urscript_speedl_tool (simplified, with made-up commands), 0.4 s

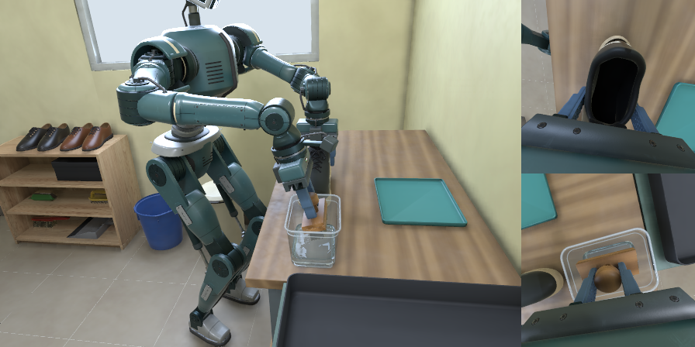R 79 409 705, 30 95 -5, -21 1 -98, 37. L 136 439 1022, 1 100 1, 97 -1 -26, 70. Base. Camera 517, -3 42 91, 100 7 0

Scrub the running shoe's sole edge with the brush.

right: speedl(in_tool([0.025, -0.001, -0.083, 0.00, 0.02, 0.00]), a=5)
right: rq_move(255)
left: speedl(in_tool([0.086, 0.015, -0.003, 0.01, 0.01, 0.65]), a=5)
left: rq_move(114)
set_base([0.000, 0.000, 0.000])
